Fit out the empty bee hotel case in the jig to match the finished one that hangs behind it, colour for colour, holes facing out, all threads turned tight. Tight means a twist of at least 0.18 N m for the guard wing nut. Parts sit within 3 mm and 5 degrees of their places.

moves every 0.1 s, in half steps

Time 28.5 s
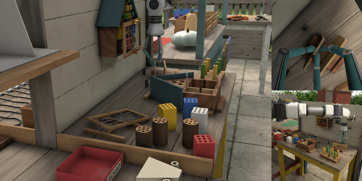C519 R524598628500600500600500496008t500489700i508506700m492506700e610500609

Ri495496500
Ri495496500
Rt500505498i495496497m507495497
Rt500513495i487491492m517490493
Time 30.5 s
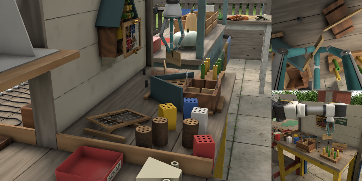C519 R541573589499600501587500550001t500490698i504503699m496503698e626496616

R565498349498438499500
R566498352498438499500
R564498351498440499500
R566500352499440497500
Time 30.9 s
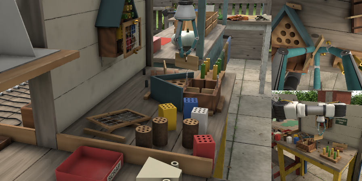C519 R551573566499600501565500576001t500490698i504503699m496503698e624495615

R563508359499442497500e455478482
R555520373498448499500e451478478
R543530403498460499500
R530540439498476499500
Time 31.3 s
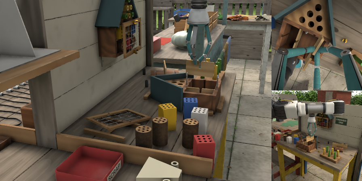C519 R559576545500600501541499591001t500490698i504503699m496503698e616492612

R517536470
hold
hold
hold
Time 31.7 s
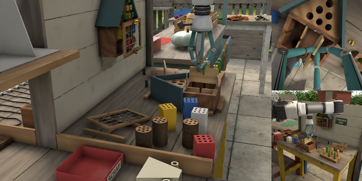C519 R561580542500600500536500593001t500490698i504503699m496503698e614492611

hold
R501498498
hold
R500500500
R499504502496498498500
R498508504
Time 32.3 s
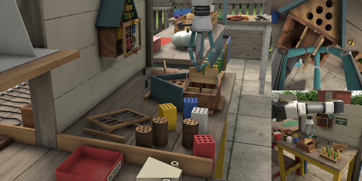C519 R561581542500600500536500593001t500490698i504503699m496503698e614493611

R499512502496500498500
R500512500498500499500
R501514498
R504514497
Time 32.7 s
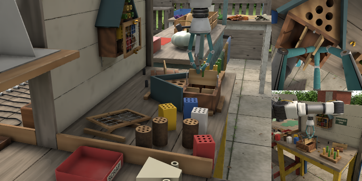C519 R560583542501600498536501593001t500490698i504503699m496503698e614493611

R504514497
R504512497
R502512496
R501512498
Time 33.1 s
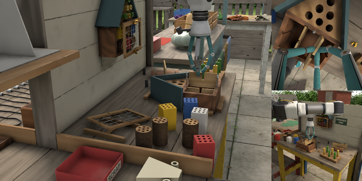C519 R561585542501600498536501593001t500490698i504503699m496503698e614494611

R503514499
R503514499
R503514499
R503514499
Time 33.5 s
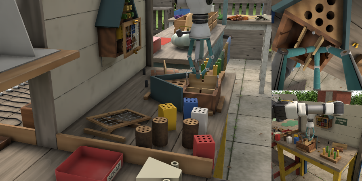C519 R561588542501600498536501593001t500490698i504503699m496503698e613495611

R502512496
R502512496
R502512496
R503514499
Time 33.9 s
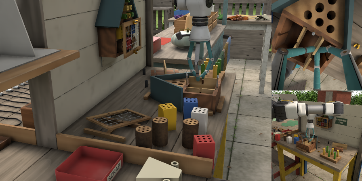C519 R561590542501600498536501593001t500490698i504503699m496503698e613495611

R503514499
R503514499
R501512498
R501512498
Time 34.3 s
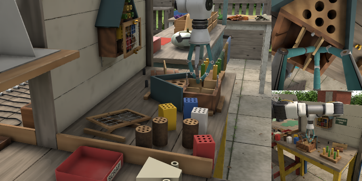C519 R561593542501600498536501593001t500490698i504503699m496503698e612496610

R501512498
R504514497
R504514497
R504514497
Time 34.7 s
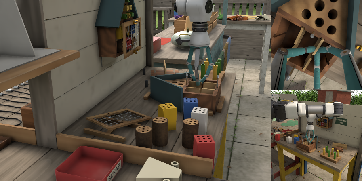C519 R561596542501600498536501593001t500490698i504503699m496503698e612496610

R501514498
R501514498
R501514498
R503498499
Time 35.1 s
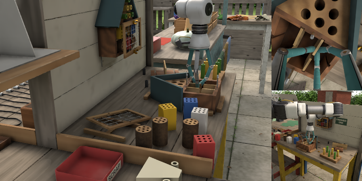C519 R560598542501600498536502593001t500490698i503503699m496503698e611497610

R503496499
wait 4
Rt500515495i482488491m519488491
Rt500506498i492495497m508495497
Rt500499500i501500500m499500500
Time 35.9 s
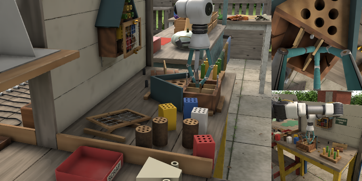C519 R561597542501600498536501593002t500489699i504504699m496504699e611497610

Rt500499500i501500500m499500500
Rt500499500i501501500m499501500
Rt500499500i501501500m499501500
Rt500498499i502501499m498501499
hold
Rt500499500i503501500m497501500
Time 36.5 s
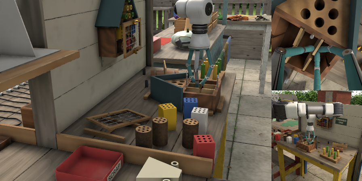C519 R560597542501600498536501593009t500486698i507506698m493506698e611497610

Rt500500501i505502501m496501501
Rm496501501
R503478499
R502454501500502500500
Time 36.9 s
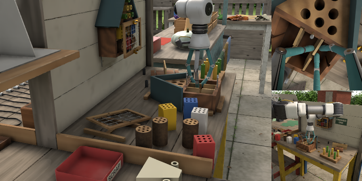C519 R561597542501600498536501593015t500486699i511507699m488507699e611497610

R494432526500512500500i501500500
R483420556500526500500
R472430598500544500500
R462446626502556501500
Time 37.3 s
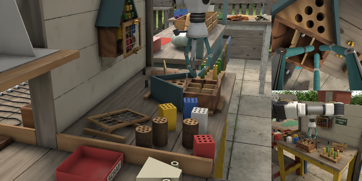C519 R558586549501600498545502589016t500486699i512507699m488507699e618496613

R460468645503566499500
R455482654503570499500
R456492657503570499500
R455496659503570499500
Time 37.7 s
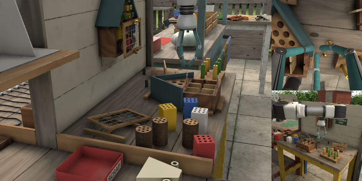C519 R552583569501600498571501571016t500486699i512507699m488507699e628498616

R456498657504570500500
R455498659504572502500
R456500657504572502500
R455504656504570502500
